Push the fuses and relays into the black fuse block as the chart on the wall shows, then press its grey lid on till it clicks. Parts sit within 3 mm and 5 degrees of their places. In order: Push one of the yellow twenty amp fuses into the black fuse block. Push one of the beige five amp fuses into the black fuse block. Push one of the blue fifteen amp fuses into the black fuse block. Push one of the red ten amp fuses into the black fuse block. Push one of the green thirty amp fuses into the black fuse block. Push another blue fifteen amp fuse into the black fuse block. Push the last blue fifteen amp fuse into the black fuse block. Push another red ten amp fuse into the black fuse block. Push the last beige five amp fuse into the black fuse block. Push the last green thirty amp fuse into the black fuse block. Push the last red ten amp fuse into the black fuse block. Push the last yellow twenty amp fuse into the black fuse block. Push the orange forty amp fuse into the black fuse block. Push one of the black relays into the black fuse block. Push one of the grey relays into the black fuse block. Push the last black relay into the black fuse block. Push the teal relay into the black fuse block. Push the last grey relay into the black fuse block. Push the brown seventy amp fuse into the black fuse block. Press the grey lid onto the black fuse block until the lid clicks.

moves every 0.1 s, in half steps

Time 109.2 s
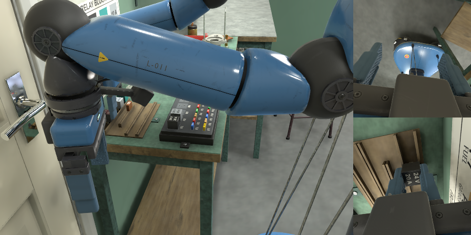C530 R442612449500600500402500521027e517525447 L463580342500600500494500600094e541538339

R500490500
R500470500
R516456498
R547456499
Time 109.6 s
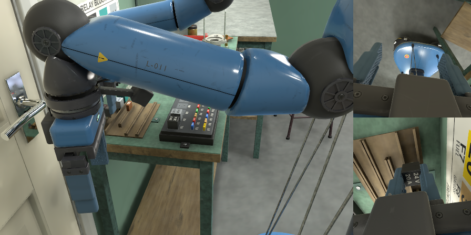C530 R443607449500600500402500520027e521529447 L463580342500600500494500600094e541538339

R574464501
R591480504
R601494503
R603500503
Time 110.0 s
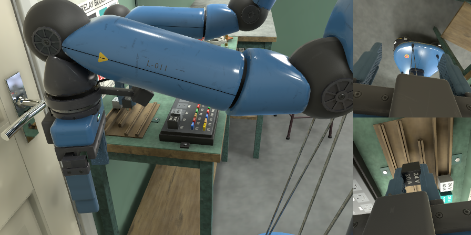C530 R461602450499600500402499521027e542541446 L463580341500600500494500600094e541538339

R603502501
R603502501
R599502502
R589506502
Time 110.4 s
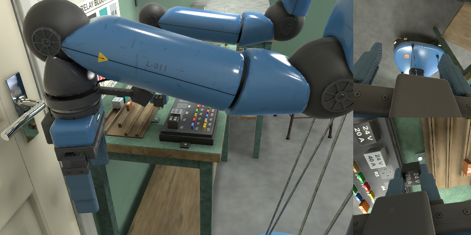C530 R481602450499600500402499520027e564547446 L463580342500600500494500600094e541538339

R572510502
R548514501
R525516500
R510510500
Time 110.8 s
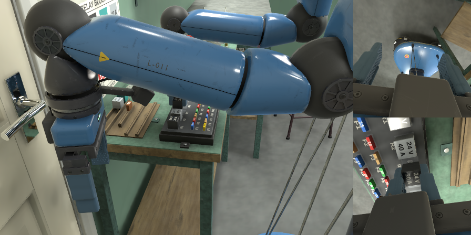C530 R494604450500600500402500520027e575548445 L463580342500600500494500600094e541538339

R502504500
hold
hold
R500508500
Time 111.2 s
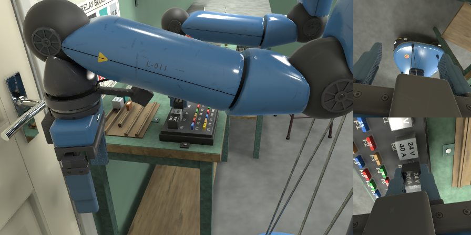C530 R495605450500600500402500520027e575548445 L463580342500600500494500600094e541538339

R500518502
R500526502
R500528500
R500516500
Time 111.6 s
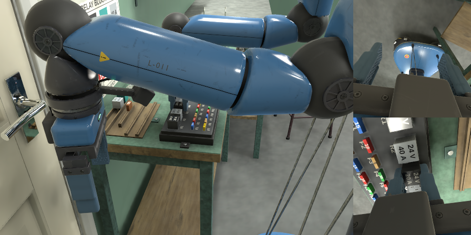C530 R495609450500600500402500521027e575548445 L463580341500600500494500600094e541538339

R500498500
R500496500
hold
hold
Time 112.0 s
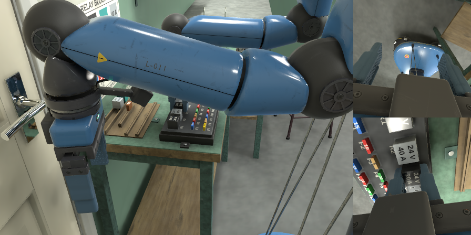C530 R495609450500600500402500520027e575548445 L463580342500600500494500600094e541538339

hold
R500496500500500500514
hold
hold
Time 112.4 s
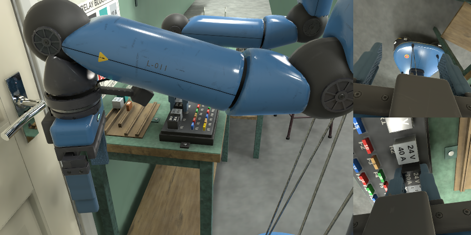C530 R495609450500600500402500520027e575548445 L463580342500600500494500600094e541538339

hold
hold
hold
R500498500
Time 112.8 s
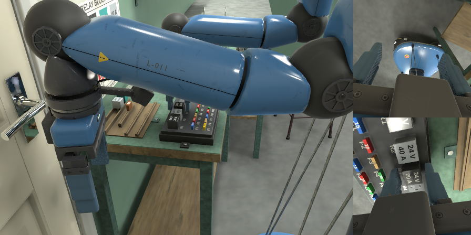C530 R495608450500600500402500520041e575548445 L463580341500600500494500600094e541538339

R500480500
R495460503
R473456518
R447464535
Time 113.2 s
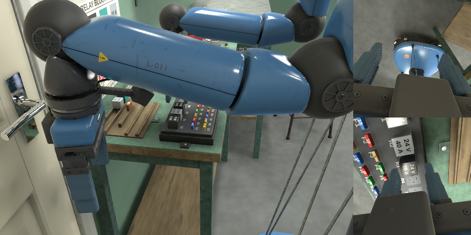C530 R492602452500600500402500520041e572548445 L463580341500600500494500600094e541538339

R426480546
R417494550
R416500552
R416498552
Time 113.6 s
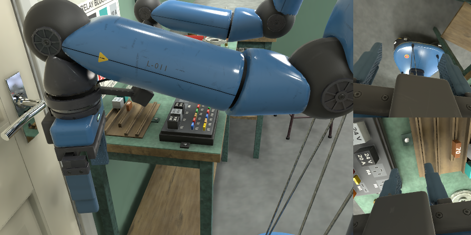C530 R477599461500600499402500520041e554545449 L463580341500600500494500600094e541538339

R418498552
R418500552
R419510550
R424522546
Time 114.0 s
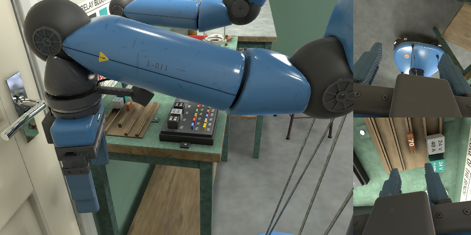C530 R457600474501600499402501520041e534537455 L463580341500600500494500600094e541538339

R444540533
R466554520
R486550509
R499534502
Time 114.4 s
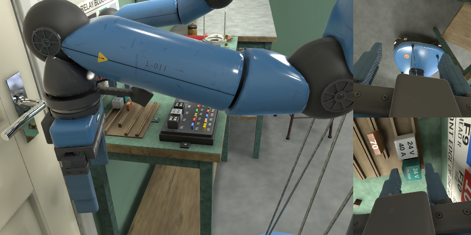C530 R448610480501600499402501521041e522528460 L463580342500600500494500600094e541538339

R503518497
hold
hold
hold
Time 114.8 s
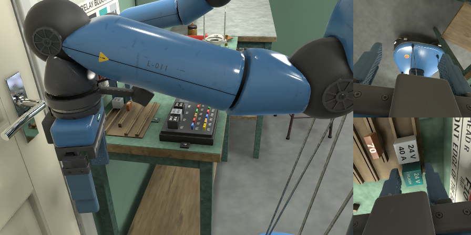C530 R448612479500600500402500521041e521527460 L463580341500600500494500600094e541538339

R500500500500500500460
hold
hold
hold
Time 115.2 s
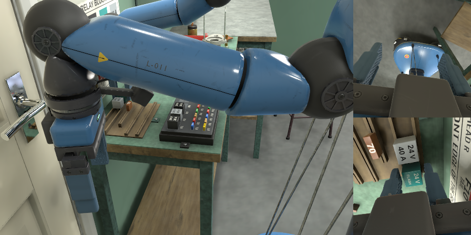C530 R448613479500600500402500521031e521527460 L463580342500600500494500600094e541538339

hold
hold
R500496500
R500478500
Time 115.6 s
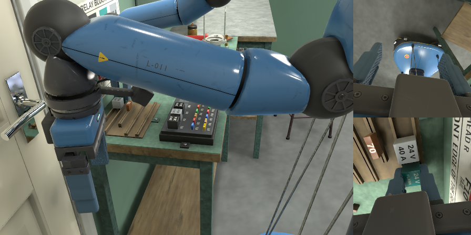C530 R448612479500600500402500521027e521528460 L463580342500600500494500600094e541538339

R506458499
R534454488
R564460475
R585476466
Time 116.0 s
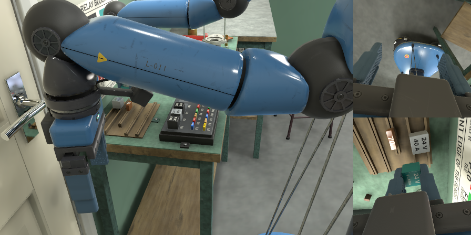C530 R455603477500600500402500521027e532536457 L463580342500600500494500600094e541538339

R594490462
R596498461
R596500463
R596502463
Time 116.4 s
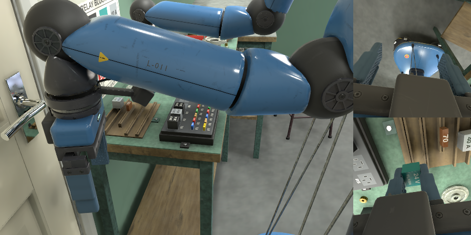C530 R475602469500600500402499521027e553545450 L463580341500600500494500600094e541538339

R594504462
R586504466
R574504473
R549512480
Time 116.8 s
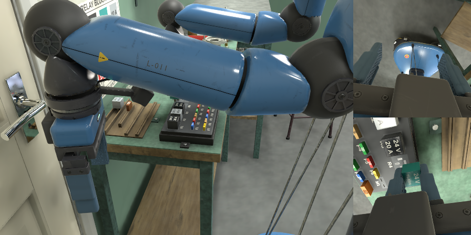C530 R494602461500600500402500521027e572548446 L463580341500600500494500600094e541538339

R522520491
R507516496
hold
hold
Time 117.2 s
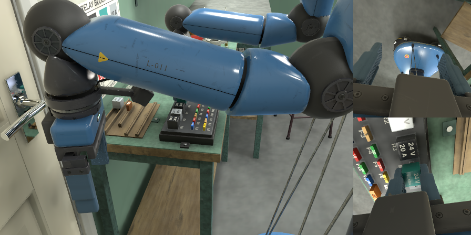C530 R497605460500600500402500520027e576548445 L463580342500600500494500600094e541538339

hold
hold
hold
R500508502
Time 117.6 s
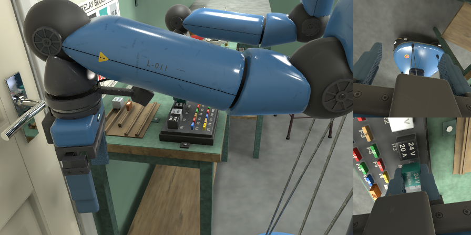C530 R497605460500600500402500520027e576548445 L463580341500600500494500600094e541538339

R500520502
R500526500
R500528502
R500516502
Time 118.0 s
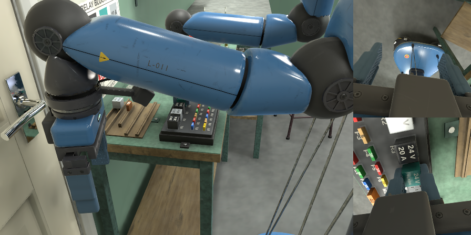C530 R497609460500600500402500520027e575548445 L463580341500600500494500600094e541538339

R500498502
hold
R500496500
hold
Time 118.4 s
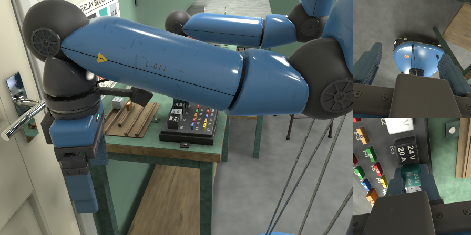C530 R497609460500600500402500520027e576548445 L463580342500600500494500600094e541538339

R500496502
R502498500
hold
hold
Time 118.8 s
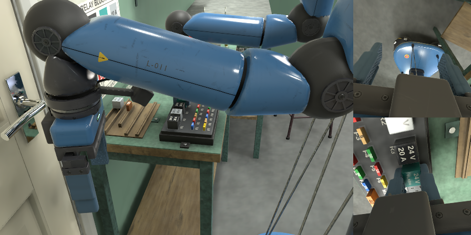C530 R497609460500600500402500520027e576548445 L463580341500600500494500600094e541538339

hold
R502498500500500500514
hold
hold
hold
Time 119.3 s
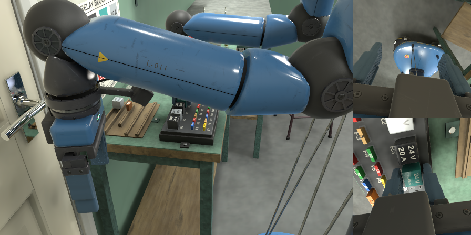C530 R497609460500600500402500520041e576548445 L463580342500600500494500600094e541538339

R500498500
R498480500
R494454501
R463448509
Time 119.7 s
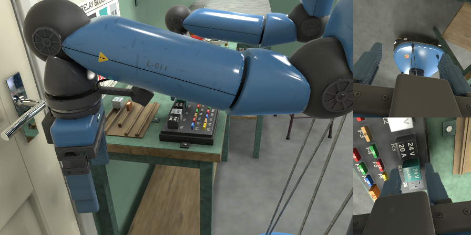C530 R497606460500600500402500520041e575548445 L463580342500600500494500600094e541538339

R426458515
R404474518
R393490519
R391498519
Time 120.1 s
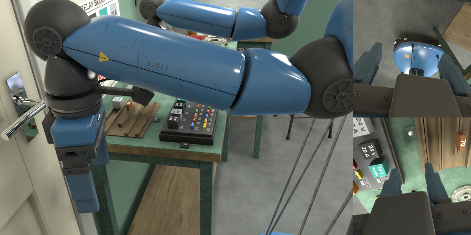C530 R477598464500600500402500520041e555545449 L463580341500600500494500600094e541538339

R391500519
R393506519
R397514518
R417536515
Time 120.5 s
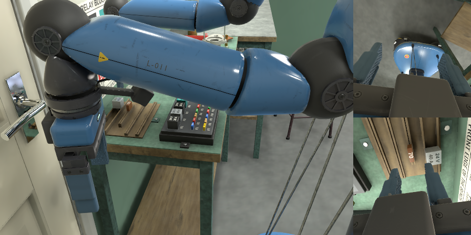C530 R454600468501600500402501520041e532536453 L463580342500600500494500600094e541538339

R445558511
R473560506
R492546502
R502526500
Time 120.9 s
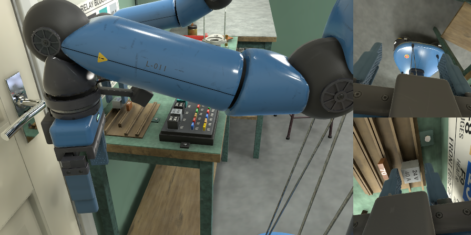C530 R446610470501600500402501520041e520528456 L463580342500600500494500600094e541538339

hold
hold
hold
R500500500500500500460
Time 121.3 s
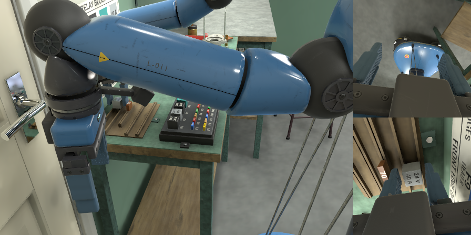C530 R446612469500600500402500521041e521528455 L463580341500600500494500600094e541538339

hold
hold
hold
hold
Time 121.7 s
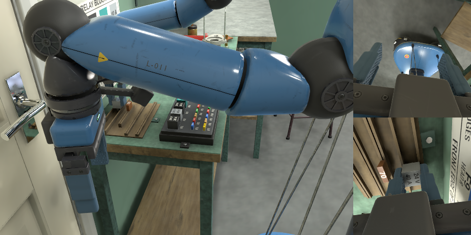C530 R446612469500600500402500520027e520528456 L463580342500600500494500600094e541538339

hold
hold
R500482500
R502460500
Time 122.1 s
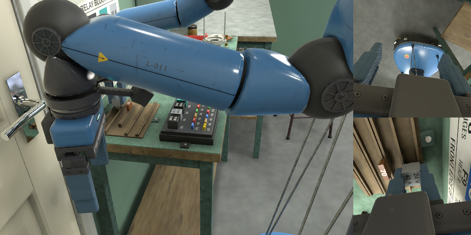C530 R446611469500600500402500520027e521528455 L463580342500600500494500600094e541538339

R529450500
R562450500
R589466502
R601484501
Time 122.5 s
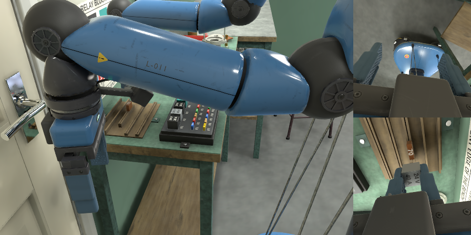C530 R460601470499600500402499521027e536538453 L463580341500600500494500600094e541538339

R605496500
R605500500
R605502500
R603504501
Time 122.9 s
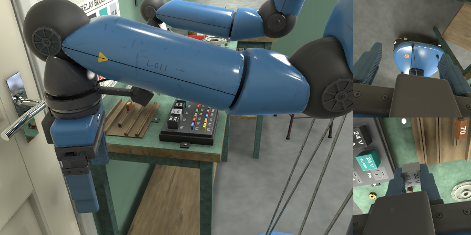C530 R480600470499600500402500520027e558546450 L463580342500600500494500600094e541538339

R595508501
R582512499
R558518501
R531522501
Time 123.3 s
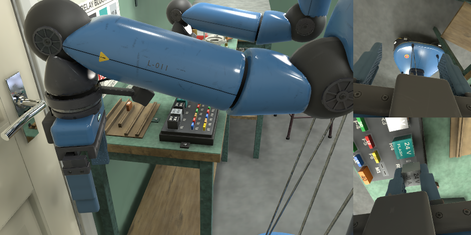C530 R498604470500600500402500520027e574548446 L463580341500600500494500600094e541538339

R511516502
R502506500
hold
hold
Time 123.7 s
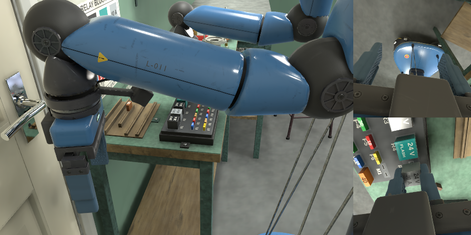C530 R499605470500600500402500520027e575548445 L463580342500600500494500600094e541538339

hold
hold
R500510502
R500520502
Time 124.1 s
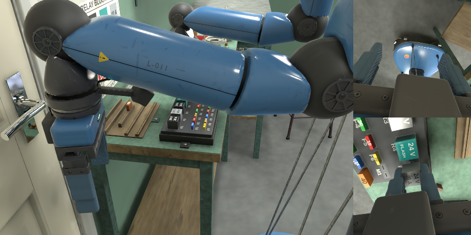C530 R499606470500600500402500520027e575548445 L463580341500600500494500600094e541538339

R500526500
R500528500
R500516500
R500498500
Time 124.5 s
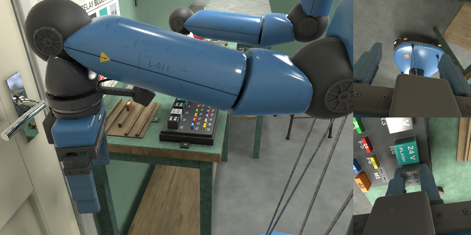C530 R499609470500600500402500521027e575548446 L463580341500600500494500600094e541538339

R500496500
hold
hold
hold
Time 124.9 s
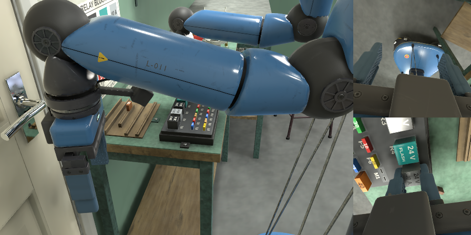C530 R499609470500600500402500520027e575548445 L463580342500600500494500600094e541538339

R500496500500500500511
hold
hold
hold
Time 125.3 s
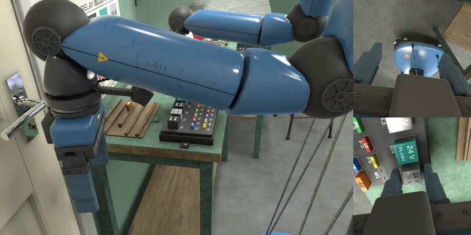C530 R499608470500600500402500520038e575548445 L463580342500600500494500600094e541538339

R502486500
R502462501
R477458497
R430476492
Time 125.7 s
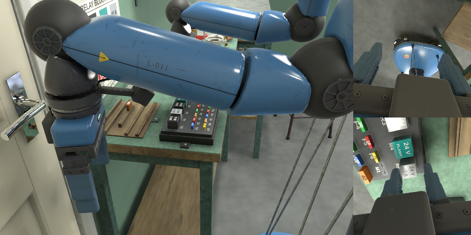C530 R495602469500600500402500521038e573548446 L463580341500600500494500600094e541538339

R398494487
R390500485
R390502484
R390504485500500502500
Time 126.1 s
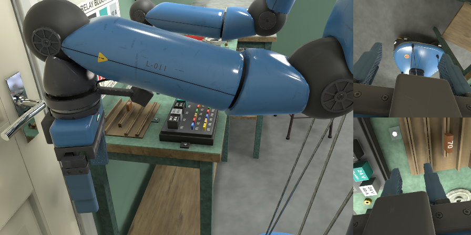C530 R470602466501600500402501521038e552544450 L463580342500600500494500600094e541538339

R402516486
R424536489
R451546493
R479544497
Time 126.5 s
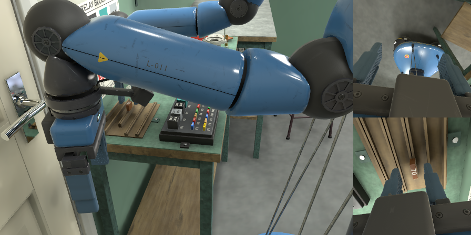C530 R456610464501600500402501520038e534537452 L463580341500600500494500600094e541538339

R496532501
hold
hold
R502500500
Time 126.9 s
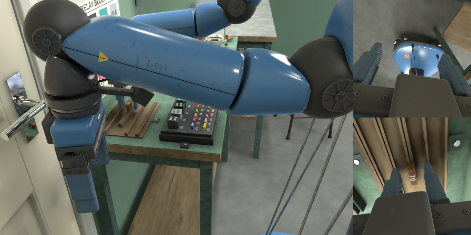C530 R456613464500600500402500521038e533536452 L463580342500600500494500600094e541538339

hold
R500500500500500500462
hold
hold
hold
